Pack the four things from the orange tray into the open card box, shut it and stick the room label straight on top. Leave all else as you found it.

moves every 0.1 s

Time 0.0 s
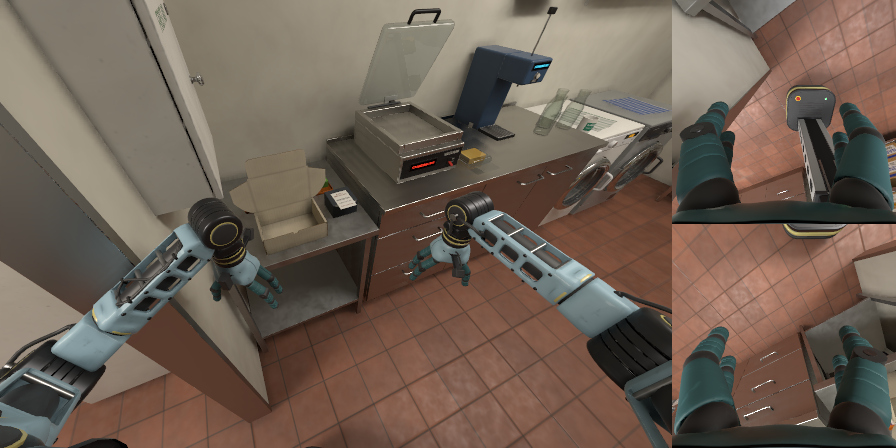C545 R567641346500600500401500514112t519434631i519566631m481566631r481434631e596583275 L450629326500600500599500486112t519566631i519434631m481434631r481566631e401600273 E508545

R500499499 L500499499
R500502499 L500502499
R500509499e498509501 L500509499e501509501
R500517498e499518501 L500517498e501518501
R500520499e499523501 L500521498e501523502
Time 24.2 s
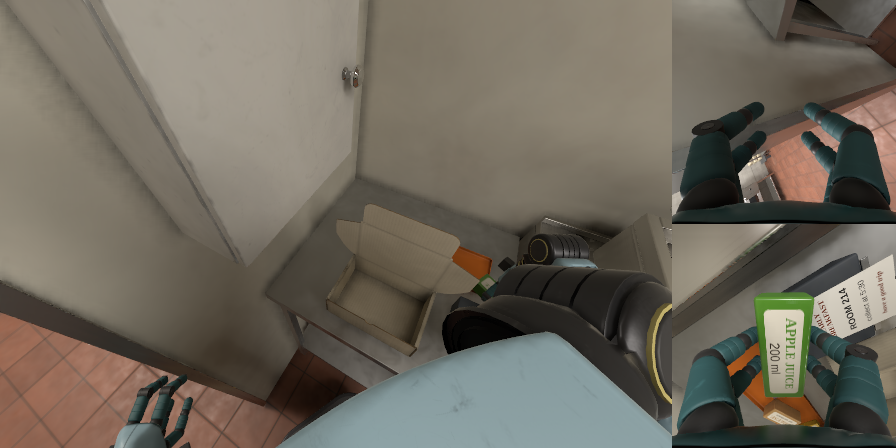C550 R604657315501600501413501451042t519471631i519529631m481529631r481471631e593595239 L420650266495558582503582442040t519528631i519472631m481472631r481528631e391572168 E469550

R465499445499524501500e450508450
R461499455499524501500e453504458
R457499467499524501500e457503469
R452499483499524501500
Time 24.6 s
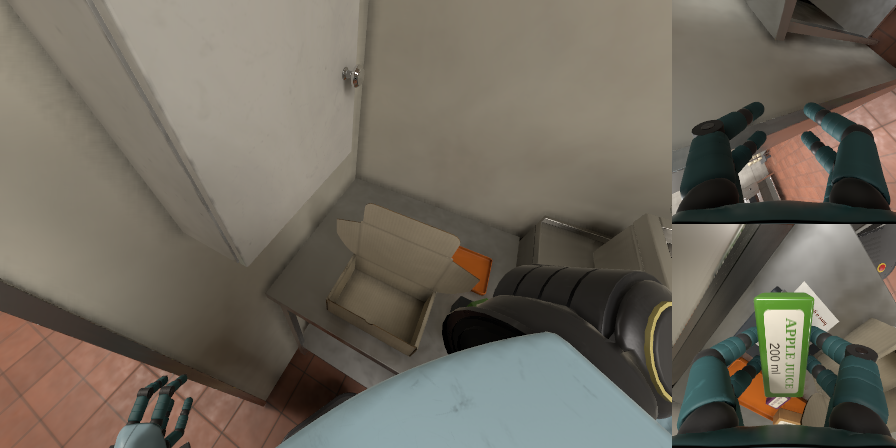C550 R592656299501600501402501478042t519471631i519529631m481529631r481471631e577597224 L420650266495558582503582442040t519528631i519472631m481472631r481528631e391572169 E469550

R448498497499524501500
R444498511499524501500e476518507
R441497521500524501500e478525519
R439496528500524501500e479529527
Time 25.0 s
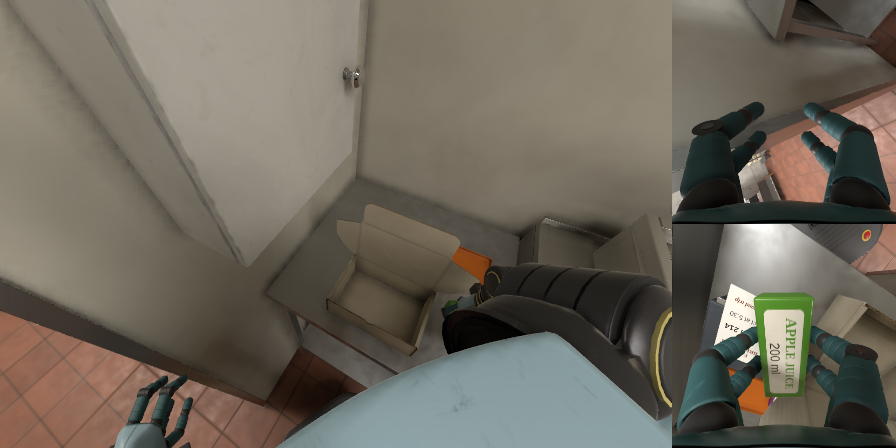C550 R573656300501600500400501507042t519471631i519529631m481529631r481471631e567603224 L420650266495558582503582442040t519528631i519472631m481472631r481528631e392572169 E469550

R439495531500524501500e485529534
R439495531500524501500e482528537
R441496530500523501500e476526538
R446496527500521501500e469522535
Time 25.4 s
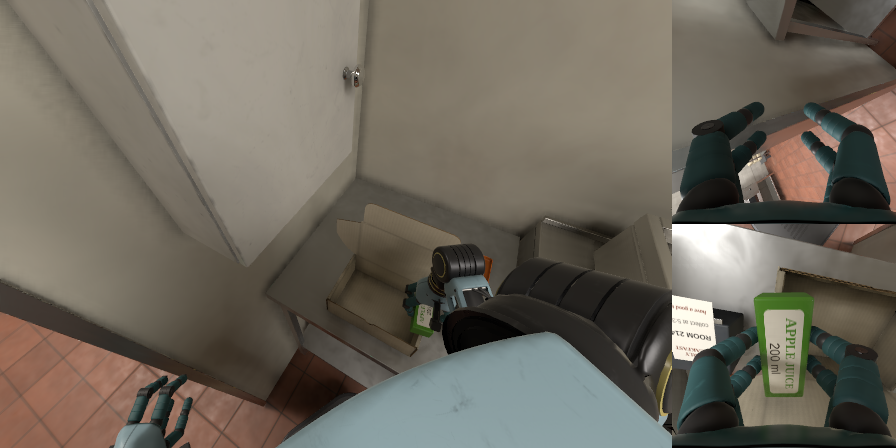C550 R552654311501600500406501535042t519471631i519529631m481529631r481471631e560613236 L420650266495558582503582442040t519528631i519472631m481472631r481528631e392572168 E469550

R455496523500517501500e470516529
R471497514500511501500
hold
R497499501
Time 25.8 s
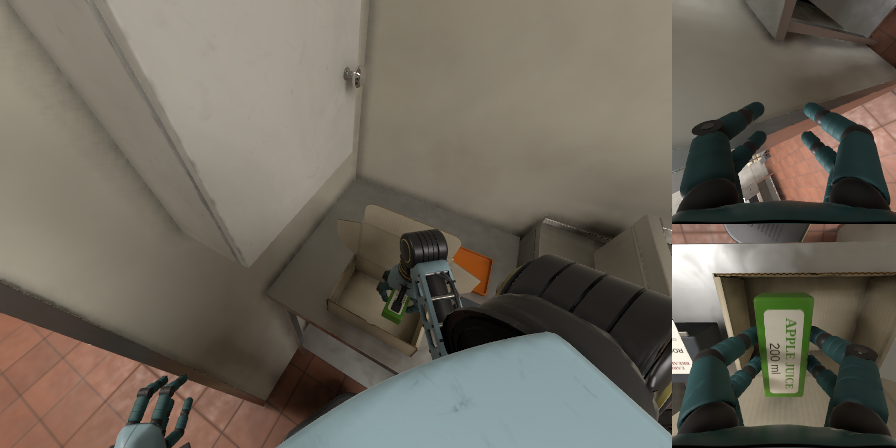C550 R540654317500600500413500550042t519471631i519529631m481529631r481471631e553617244 L420650265495558582503582442040t519528631i519472631m481472631r481528631e392572168 E469550

hold
hold
hold
hold
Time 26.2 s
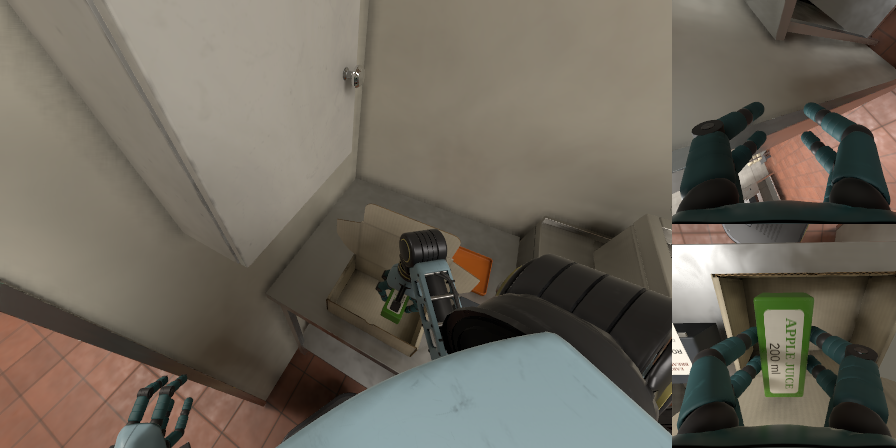C550 R540654317500600500413500550042t519471631i519529631m481529631r481471631e552617244 L420650266495558582503582442040t519528631i519472631m481472631r481528631e392572168 E469550

R502500500
R502501500
hold
hold
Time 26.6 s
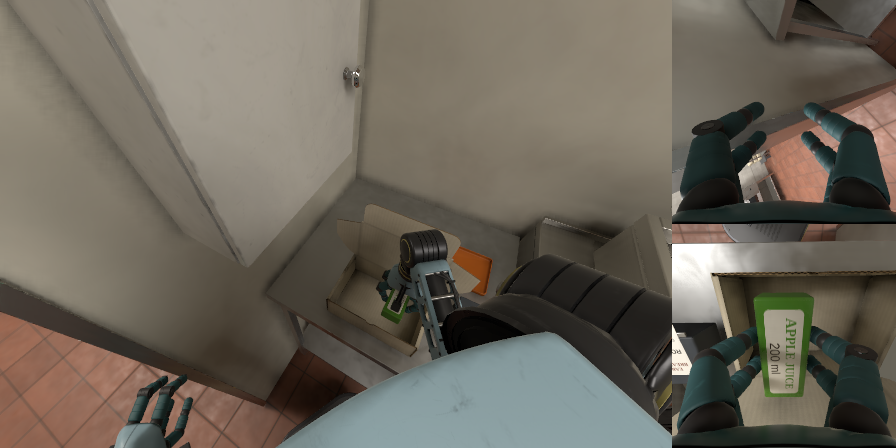C550 R540654317500600500413500550042t519471631i519529631m481529631r481471631e552617244 L420650266495558582503582442040t519528631i519472631m481472631r481528631e392572168 E469550

hold
R501510500
R501521500
R501535500
R501542499
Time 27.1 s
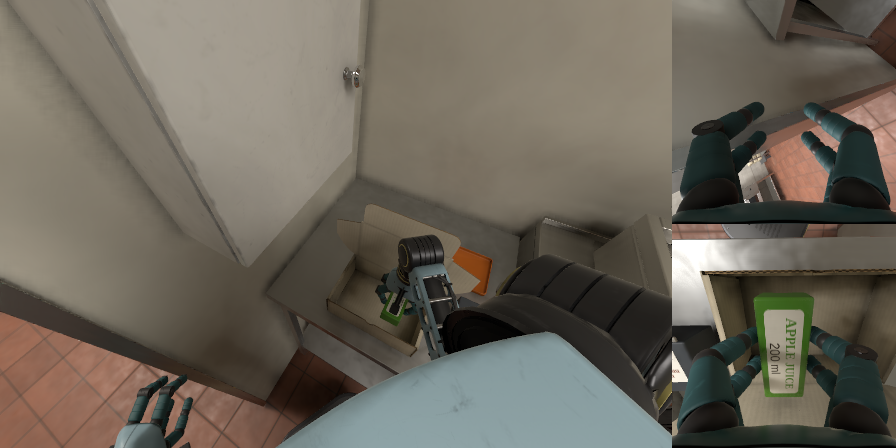C550 R540660317500600500413500550042t519471631i519529631m481529631r481471631e553617243 L420650266495558582503582442040t519528631i519472631m481472631r481528631e392572168 E469550

R501546499
R500546499
R500537499
R500526500
